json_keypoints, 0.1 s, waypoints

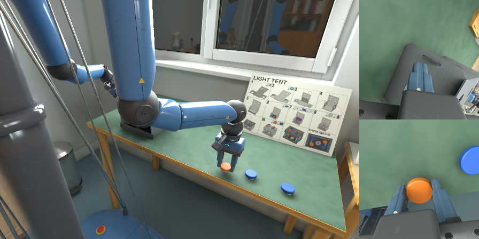R 342 -372 36, 0 -1 -100, 1 -100 1, 40. L 486 250 99, 25 -66 -71, 25 -66 71, 0. Base. Camera -240 -523 528, 75 47 -47, 53 -84 2
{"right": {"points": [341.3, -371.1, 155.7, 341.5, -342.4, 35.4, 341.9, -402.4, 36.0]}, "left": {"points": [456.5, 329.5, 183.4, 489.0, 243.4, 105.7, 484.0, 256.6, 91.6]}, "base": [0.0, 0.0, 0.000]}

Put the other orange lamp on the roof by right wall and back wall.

{"right": {"points": [353.3, -352.0, 175.7, 353.1, -328.2, 55.4, 353.4, -378.3, 56.0]}, "left": {"points": [455.3, 328.9, 184.4, 488.7, 243.5, 106.3, 483.6, 256.8, 92.2]}, "base": [-0.1, 0.4, -0.001]}
